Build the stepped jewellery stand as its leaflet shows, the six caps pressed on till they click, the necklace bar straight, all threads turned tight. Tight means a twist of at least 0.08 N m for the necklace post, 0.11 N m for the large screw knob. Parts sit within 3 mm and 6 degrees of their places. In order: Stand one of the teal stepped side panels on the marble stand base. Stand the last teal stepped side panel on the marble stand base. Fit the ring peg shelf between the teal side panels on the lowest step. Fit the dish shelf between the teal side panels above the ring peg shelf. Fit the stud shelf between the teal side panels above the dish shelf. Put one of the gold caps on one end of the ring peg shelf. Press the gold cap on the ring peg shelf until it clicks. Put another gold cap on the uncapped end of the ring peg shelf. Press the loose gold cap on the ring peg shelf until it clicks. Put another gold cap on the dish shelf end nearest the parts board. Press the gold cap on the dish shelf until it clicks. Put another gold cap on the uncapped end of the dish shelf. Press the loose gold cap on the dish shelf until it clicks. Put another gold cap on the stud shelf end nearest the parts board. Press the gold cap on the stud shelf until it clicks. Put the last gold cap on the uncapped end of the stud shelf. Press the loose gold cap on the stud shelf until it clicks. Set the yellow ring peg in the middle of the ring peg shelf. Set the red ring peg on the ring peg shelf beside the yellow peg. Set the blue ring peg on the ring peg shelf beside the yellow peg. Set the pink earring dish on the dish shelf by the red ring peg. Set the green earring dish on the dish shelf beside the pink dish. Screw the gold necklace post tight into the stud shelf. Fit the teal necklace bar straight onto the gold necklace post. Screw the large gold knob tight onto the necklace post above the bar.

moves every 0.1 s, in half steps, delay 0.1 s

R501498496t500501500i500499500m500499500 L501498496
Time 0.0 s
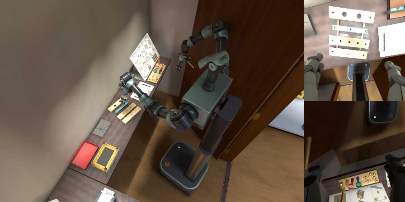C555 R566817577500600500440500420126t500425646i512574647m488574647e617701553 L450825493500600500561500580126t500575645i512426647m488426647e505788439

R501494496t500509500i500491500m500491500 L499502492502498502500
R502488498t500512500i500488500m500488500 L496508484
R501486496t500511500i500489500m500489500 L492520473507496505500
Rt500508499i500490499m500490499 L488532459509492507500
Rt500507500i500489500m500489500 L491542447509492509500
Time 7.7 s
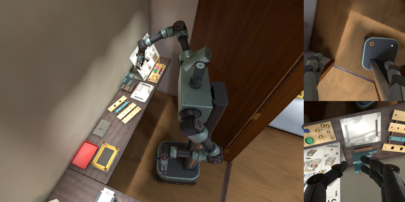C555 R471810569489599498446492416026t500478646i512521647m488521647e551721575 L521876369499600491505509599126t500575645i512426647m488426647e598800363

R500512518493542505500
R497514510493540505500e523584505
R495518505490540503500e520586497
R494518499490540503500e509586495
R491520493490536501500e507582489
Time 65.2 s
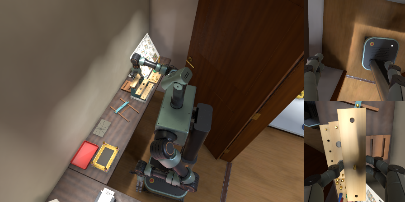C555 R464832552500600500409500541040t500472645i512529646m488529646e538785524 L480876342498600491523509597126t500575645i512426647m488426647e554800322

R504506497
hold
hold
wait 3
R499496496
hold
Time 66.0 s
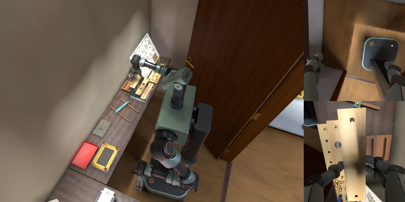C555 R464834551500600500409500541040t500472645i512529646m488529646e538786523 L480876342498600491523509597126t500575645i512426647m488426647e554801322

R501496496
hold
hold
R502506498500500502500
R502514498
R502516498
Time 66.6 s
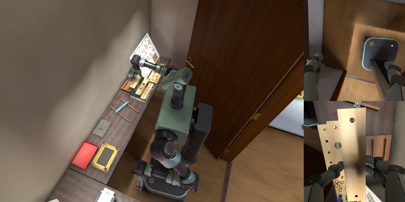C555 R464835551499600500409499541040t500472645i512529646m488529646e538787523 L480876342498600491523509597126t500575645i512426647m488426647e554801322

R501512496
R501512496
R502508498
hold
hold
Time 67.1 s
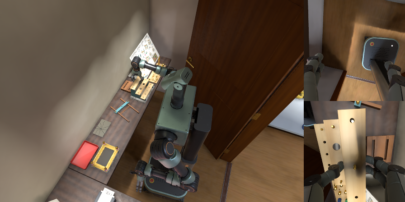C555 R464839551499600500409499541040t500472645i512529646m488529646e538788522 L480876342498600491523509597126t500575645i512426647m488426647e554801322

R500498498
hold
R502496498
R502488498
R502482498
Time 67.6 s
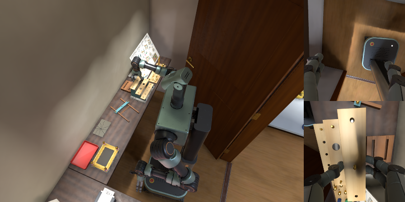C555 R464839551499600500409499541040t500472645i512529646m488529646e538788522 L480876342498600491523509597126t500575645i512426647m488426647e554801322

R502478498
R502478498
hold
R502494498
hold
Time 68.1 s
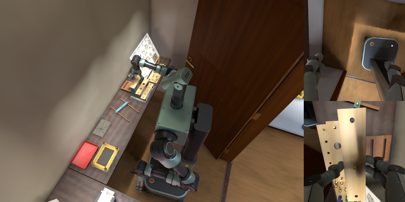C555 R464835551499600500409499541040t500472645i512529646m488529646e539787523 L480876342498600491523509597126t500575645i512426647m488426647e554801322

hold
R502506498500498502500
R502516498
R502516498
R500512498
R500506498
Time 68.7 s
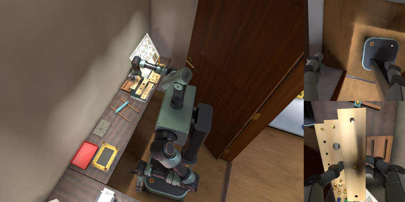C555 R464838551498600500408498540040t500472645i512529646m488529646e539788522 L480876342498600491523509597126t500575645i512426647m488426647e554801322

hold
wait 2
R502504498
R502510498
R502512498
R502508498
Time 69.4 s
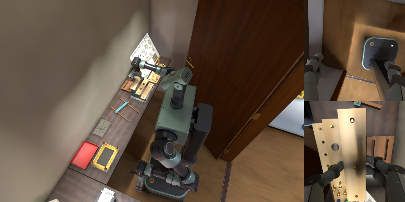C555 R464840551498600500408498540040t500472645i512529646m488529646e539789521 L480876342498600491523509597126t500575645i512426647m488426647e554801322

R502504498
hold
R502498498
hold
Rt500516496i500486497m500487497
Rt500505499i500495499m500495499
Rt500499500i500501500m500501500
Rt500498500i500502500m500502500
Rt500497500i500503500m500503500
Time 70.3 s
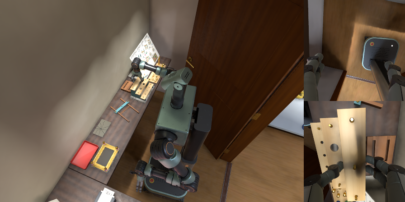C555 R464842551498600500408498540043t500470645i512530647m488530646e539789521 L480876342498600491523509597126t500575645i512426647m488426647e554801322

Rt500496500i500504500m500504500
Rt500495500i500504500m500504500
hold
hold
hold
R502496498
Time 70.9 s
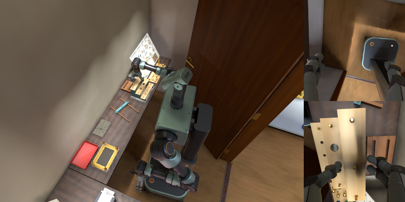C555 R464842551498600500408498540053t500464645i512535647m488535646e539789521 L480876342498600491523509597126t500575645i512426647m488426647e554801322

R502488498
R502476498
R502464498
R502458500500500498500
R502464498
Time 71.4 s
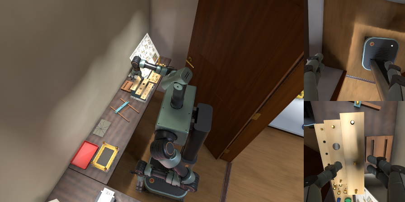C555 R464838551498600500408498540054t500464645i512535647m488535646e539788522 L480876342498600491523509597126t500575645i512426647m488426647e554801322

R500474498500500498500
R502486498
hold
hold
hold
R502492498 L502494498
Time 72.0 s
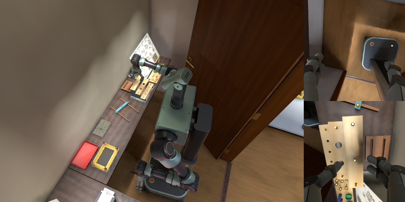C555 R464832551500600500408500540054t500464645i512535647m488535646e538786524 L480876342498600491523509597126t500575645i512426647m488426647e554801322

R500480498e498484498 L502482498e500482500
R500462498e498466498 L502466498e500464500
R502450498e498454500 L502452498e500454500
R504446497e500454502 L502448498e500456498
R502450498e498456502 L502450498e500458498
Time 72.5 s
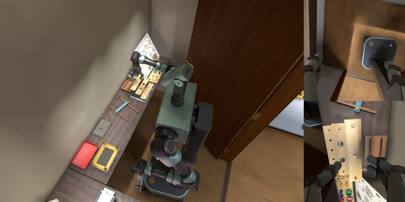C555 R464826551500600500408500540054t500464645i512535647m488535646e538780524 L480869342498600491523509597126t500575645i512426647m488426647e554794321

R502454498e498458500 L500456498e500460500
R502466498e499462496 L500468498e498460502
R502480498e499474496 L500482498e499472504
hold
R502498498
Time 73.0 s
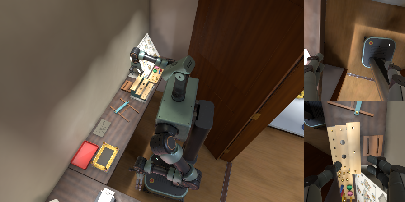C555 R464816551500600500408500540054t500464645i512535647m488535646e538769524 L480860342498600491523509597126t500575645i512426647m488426647e554784322

hold
hold
hold
B498496502
B495487505
L504498499 B490475510
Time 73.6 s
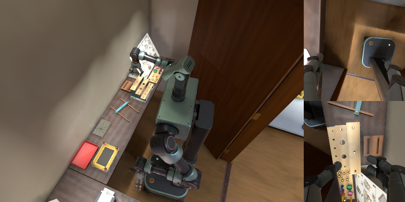C555 R464816551500600500408500540054t500464645i512535647m488535646e538769524 L480860342498600491523509597126t500575645i512426647m488426647e555784322

B486465514
B482455518
B480448520
B478442523
B477440524
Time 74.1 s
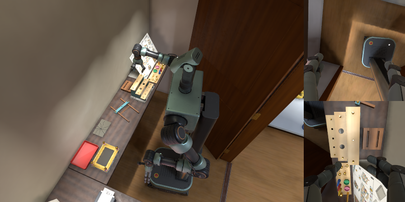C555 R468816562500600500406500535054t500464645i512535647m488535646e544769541 L493860353498600491518509598126t500575645i512426647m488426647e571784340

B477439525
B477439525
B478443523
B480448521
B483455518
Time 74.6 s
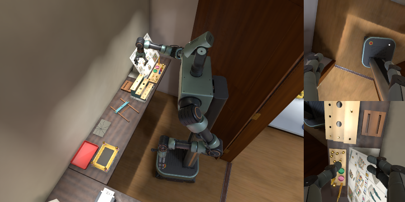C555 R473816585500600500403500526054t500464645i512535647m488535646e550769569 L519859381499600491509509599126t500575645i512426647m488426647e596784371

B486463515
B489473510
B494485506
hold
hold
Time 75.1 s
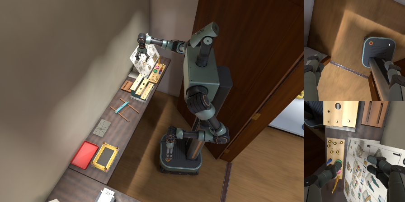C555 R475816597500600500402500522054t500464645i512535647m488535646e553769584 L531859395499600490504510599126t500575645i512426647m488426647e608784388

hold
hold
hold
hold
hold
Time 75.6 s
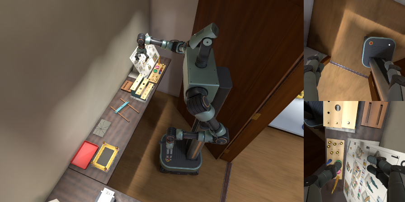C555 R475816596500600500402500521054t500464645i512535647m488535646e553769584 L530860394500600491504509600126t500575645i512426647m488426647e608784389

hold
hold
R507508493500490500500
R517520492500478500500
R529538490500466500500
